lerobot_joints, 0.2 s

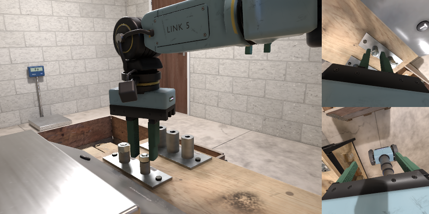R joints 104 1 -85 79 -77 98 -101, 416 67 216, 0 0 -100, 0 -100 0, 110. L joints 17 90 -23 86 90 -83 111, 346 610 49, 1 1 -100, 91 42 1, 28. Torso joints 295. Camera -22 892 251, 72 -65 -24, -67 -74 -3
{"right_j1.pos": 104.4, "right_j2.pos": 1.1, "right_j3.pos": -84.9, "right_j4.pos": 78.6, "right_j5.pos": -76.9, "right_j6.pos": 98.0, "right_j7.pos": -101.0, "right_grip.pos": 100, "left_j1.pos": 16.7, "left_j2.pos": 89.6, "left_j3.pos": -22.6, "left_j4.pos": 86.4, "left_j5.pos": 89.6, "left_j6.pos": -83.4, "left_j7.pos": 111.4, "left_grip.pos": 25, "t1.pos": 294.6}

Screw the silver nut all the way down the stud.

{"right_j1.pos": 104.4, "right_j2.pos": 1.1, "right_j3.pos": -84.9, "right_j4.pos": 78.5, "right_j5.pos": -76.9, "right_j6.pos": 98.0, "right_j7.pos": -101.0, "right_grip.pos": 100, "left_j1.pos": 16.7, "left_j2.pos": 89.5, "left_j3.pos": -22.6, "left_j4.pos": 86.2, "left_j5.pos": 89.8, "left_j6.pos": -83.4, "left_j7.pos": 98.8, "left_grip.pos": 13, "t1.pos": 294.6}
